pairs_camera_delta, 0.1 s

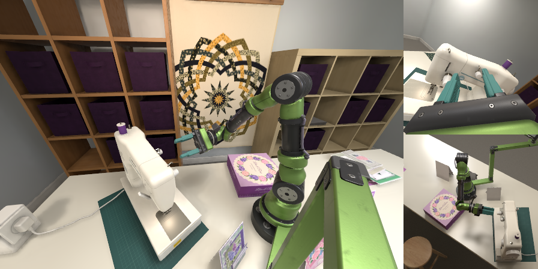R -82 53 518, -86 27 -43, -39 -90 20, 52. Camera 575, 0 -88 -47

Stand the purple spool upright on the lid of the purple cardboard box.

position x=-20 y=-37 z=-7 rotation rx=-6.0 ry=+7.4 rz=-2.3
